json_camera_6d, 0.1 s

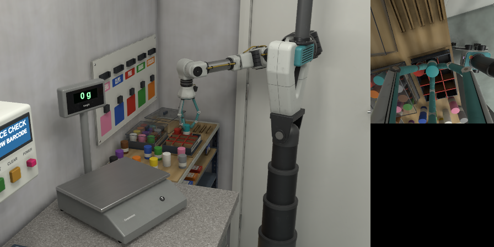R 6 12 2233, 0 94 33, 47 29 -84, 30, tips 0 -21 199, 18 11 199, -19 11 199. Base. Camera 878, 0 -94 -35
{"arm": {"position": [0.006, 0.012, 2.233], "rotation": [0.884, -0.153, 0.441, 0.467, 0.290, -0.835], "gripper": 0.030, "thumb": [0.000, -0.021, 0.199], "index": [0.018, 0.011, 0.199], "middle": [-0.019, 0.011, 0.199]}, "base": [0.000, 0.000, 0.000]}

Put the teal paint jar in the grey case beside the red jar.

{"arm": {"position": [0.005, 0.033, 2.240], "rotation": [0.884, -0.151, 0.442, 0.467, 0.290, -0.835], "gripper": 0.015, "thumb": [0.000, -0.008, 0.195], "index": [0.001, 0.001, 0.193], "middle": [-0.002, 0.000, 0.193]}, "base": [0.000, 0.000, 0.000]}
